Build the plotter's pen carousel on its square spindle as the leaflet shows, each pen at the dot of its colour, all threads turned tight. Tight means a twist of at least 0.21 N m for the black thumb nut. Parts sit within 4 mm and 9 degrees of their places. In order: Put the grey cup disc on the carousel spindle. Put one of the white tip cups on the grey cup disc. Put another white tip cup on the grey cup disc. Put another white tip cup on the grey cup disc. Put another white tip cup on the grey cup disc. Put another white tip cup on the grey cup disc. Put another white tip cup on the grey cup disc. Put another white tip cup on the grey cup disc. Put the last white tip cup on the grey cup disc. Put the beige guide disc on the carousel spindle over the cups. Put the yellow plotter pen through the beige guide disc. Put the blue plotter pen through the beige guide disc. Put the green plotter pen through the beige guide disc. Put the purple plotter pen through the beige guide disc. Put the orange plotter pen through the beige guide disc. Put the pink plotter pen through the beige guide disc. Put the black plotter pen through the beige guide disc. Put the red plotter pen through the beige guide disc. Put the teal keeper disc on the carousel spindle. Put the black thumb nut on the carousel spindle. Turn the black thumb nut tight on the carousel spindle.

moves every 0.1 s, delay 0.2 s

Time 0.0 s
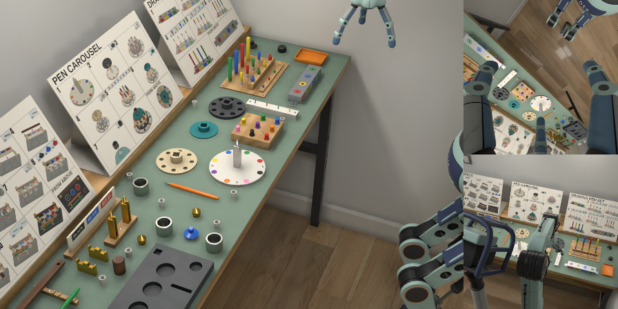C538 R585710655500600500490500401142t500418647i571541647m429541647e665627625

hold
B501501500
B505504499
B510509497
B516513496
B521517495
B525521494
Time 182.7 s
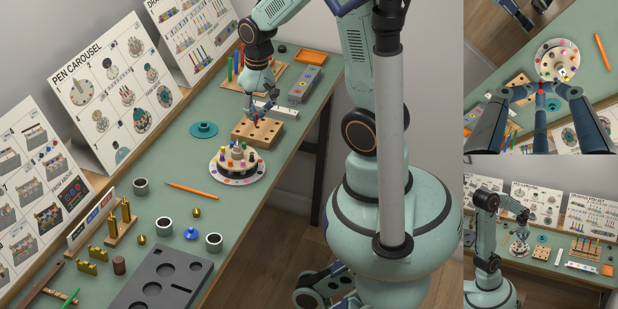C538 R514754624500600501400500498007t500488645i510506646m490505646e558630580

R500529500
R500520500
R500511499
R500503500
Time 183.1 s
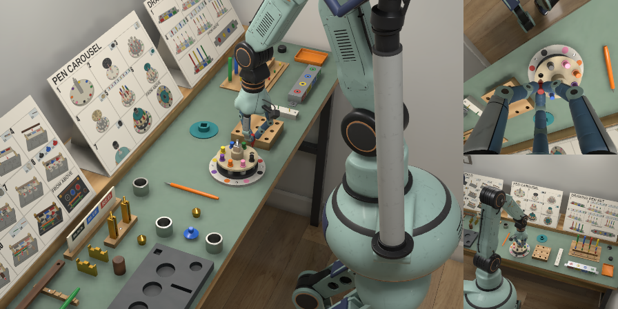C538 R513770622500600500401500488007t500488645i510506646m490505646e548635588

hold
hold
hold
hold
R500501500
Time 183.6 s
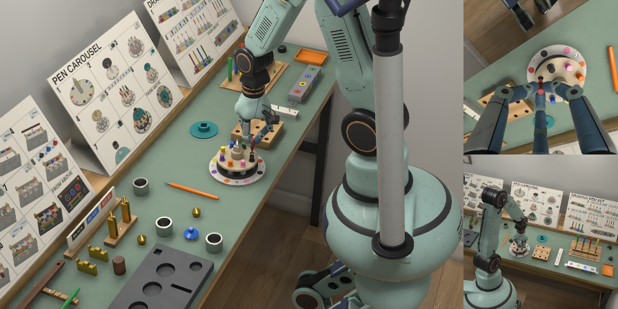C538 R513771622500600500401500489007t500488645i510506646m490505646e547635589

R500502500
R500502500
R500503500
R500504500
R500505500
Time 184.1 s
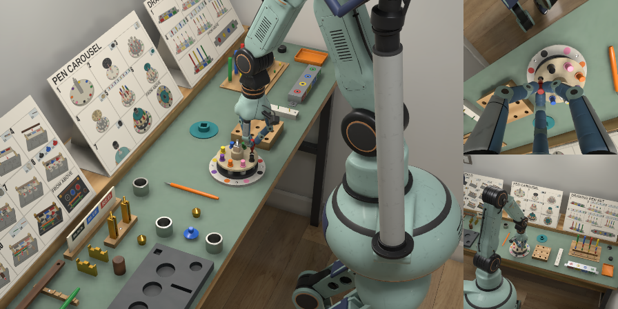C538 R513772622500600500401500489007t500488645i510506646m490505646e547635589

R500505500
R500505500
R500505500
R500505500i490494495m510494495
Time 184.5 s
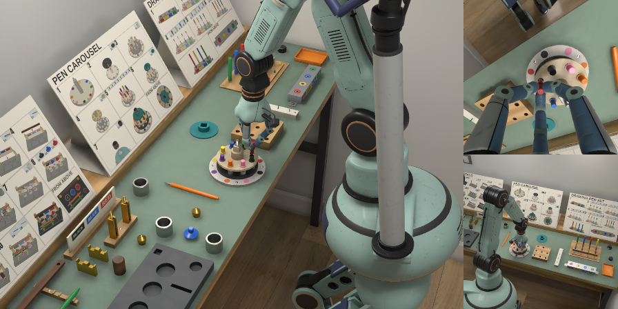C538 R513775622500600500401500488007t500488645i510506646m490505646e545637590

R500505500
R500505500
R500505500
R500505500
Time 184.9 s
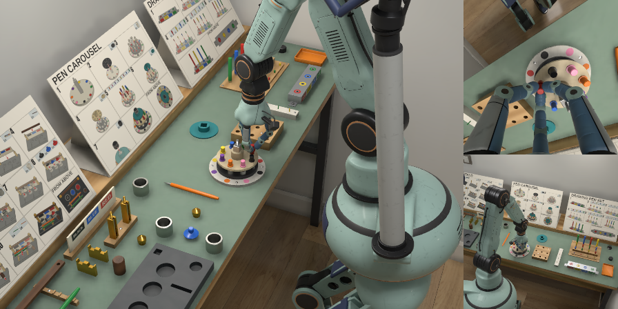C538 R513777622500600500401500489007t500488646i510505646m490505646e543638592

R500505500
R500504500
hold
hold
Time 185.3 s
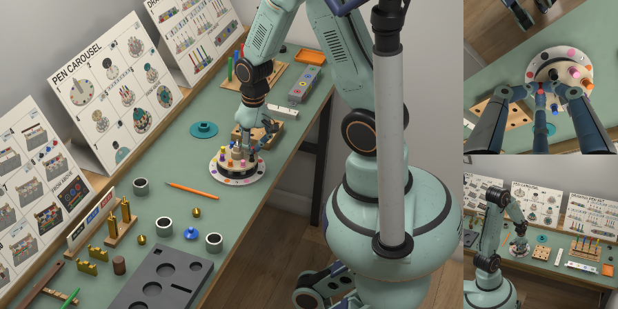C538 R513779622500600500401500489007t500488646i510505646m490505646e542639593

Rt500506498i492496496m508496496
Rt500502499i497498498m503498498
Rt500499500i501500500m499500500
Rt500497500i503502500m497502500
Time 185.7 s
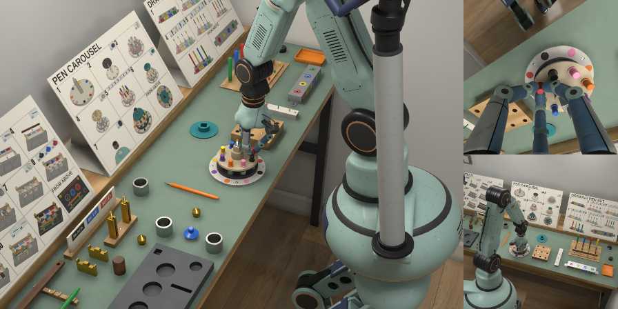C538 R513779622500600500401500489008t500487646i510505646m490505646e542639593

Rt500496500i503502500m497502500
Rm497502500
Rt500500499
Rm497502501
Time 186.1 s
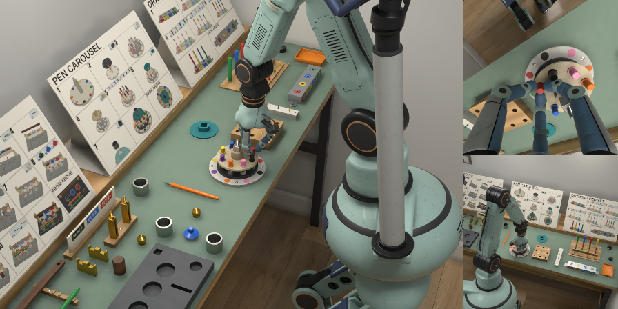C538 R513779622500600500401500489013t500484646i513507646m488506646e542639593

R499500500t500501500
R500492500m497502501
R500481500t500496501i505503500m491506501
R499469502t500486500i513508500m486509500
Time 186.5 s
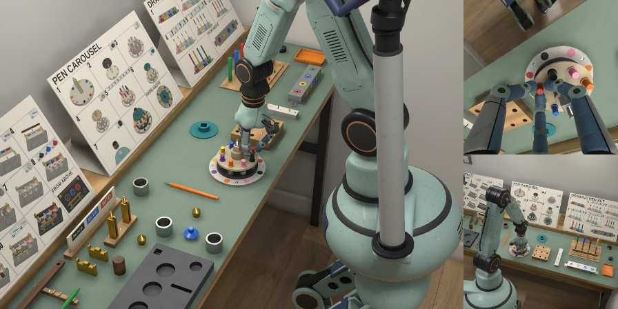C538 R513778621500600500401500489015t500484646i514507646m487506646e542639593

R496461505t500486500
R487463516t500490500m493505500
R476470529500501500500
R469481537
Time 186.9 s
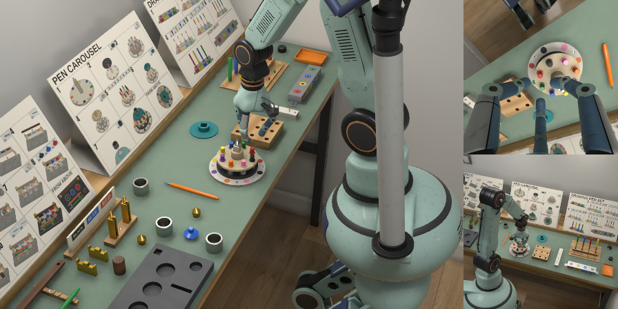C538 R511764623500600500401500488042t500471646i524514646m474514646e550634586

R466490540
R466496542
R466500542
R466505541
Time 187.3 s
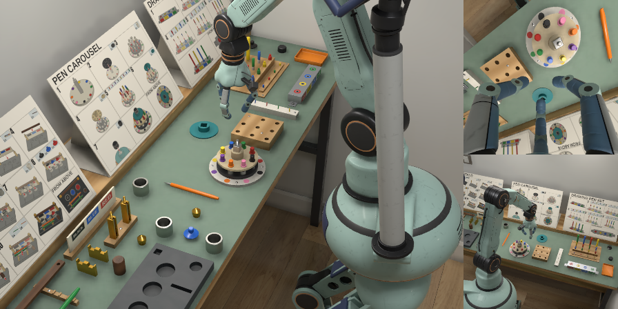C538 R498757639500600500401500489046t500469646i527515646m473516647e546636591

R466510541
R470522536501501500500
R477533528
R486541516
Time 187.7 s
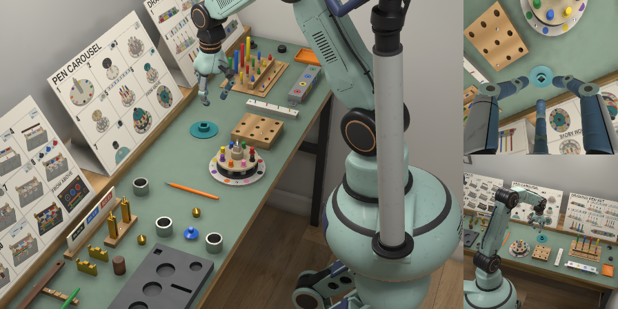C538 R482761659501600499401501490046t500469646i527515646m473516647e532650607

R494543506
R499535500
R500524499
R500513499
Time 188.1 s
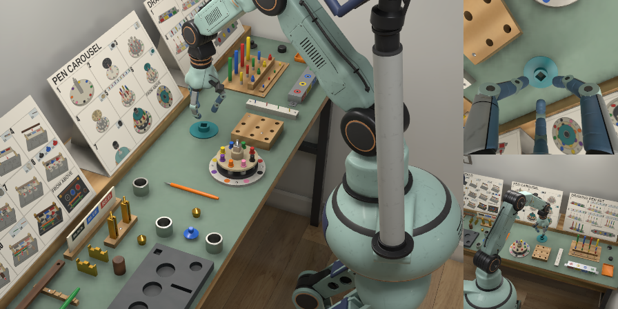C538 R478778663501600500400501490046t500469646i527515646m473516647e525660614

R500505500500500501500
hold
R501500500
hold
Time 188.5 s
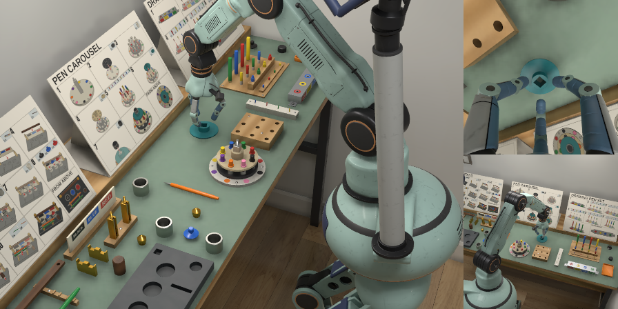C538 R478782663500600500400500490046t500469646i527515646m473516647e524662615

hold
R500507500
R500515501
R500518501
R500516501
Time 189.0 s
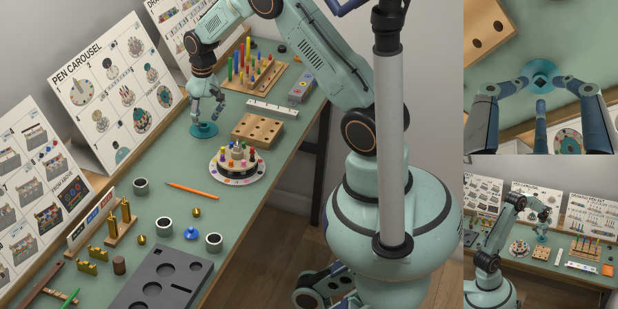C538 R478783663500600500400500490046t500469646i527515646m473516647e524662615

R500509500
hold
hold
Rt500504500i496498500m504497500
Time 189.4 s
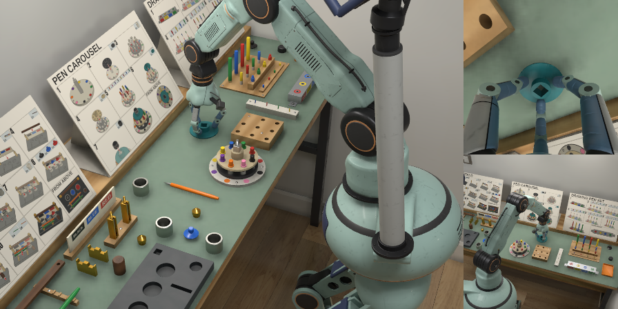C538 R478789663500600500400500490046t500469646i527515646m473516647e522666617

hold
Rt500504500m504497500
Rt500504500i496498500m504498500
Rt500504500m504498500
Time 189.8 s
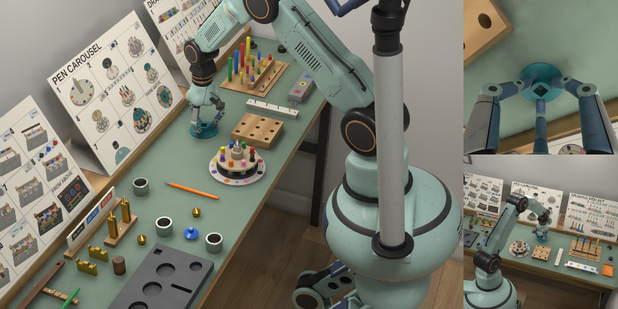C538 R478789663500600500400500490039t500473646i524514646m476513647e522666617

Rt500504500i496498500m504498500
Rt500504500i496498500m504497500
Rt500501499i498498499m503498498
Rt500505498i493495497m508495496
Rt500509496i488493494m513493493
